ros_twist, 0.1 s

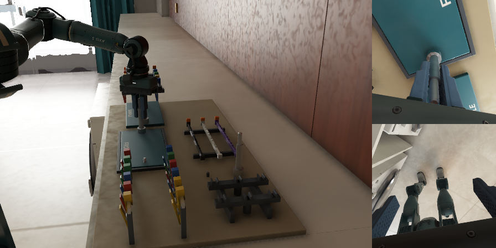R 395 -133 258, 0 0 -100, 0 -100 0, 110. L 136 602 86, 0 0 -100, -99 -15 0, 15. Base. Camera 878 -189 481, -54 75 -37, 82 58 -2

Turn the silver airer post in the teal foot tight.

right_twist: {linear: {x: 0.000, y: 0.000, z: 0.000}, angular: {x: 0.00, y: 0.00, z: 0.00}}
right_gripper: {position: 0.110}
left_twist: {linear: {x: 0.003, y: -0.004, z: 0.000}, angular: {x: 0.00, y: 0.00, z: -0.73}}
left_gripper: {position: 0.000}
cmd_vel: {linear: {x: 0.000, y: 0.000}, angular: {z: 0.00}}
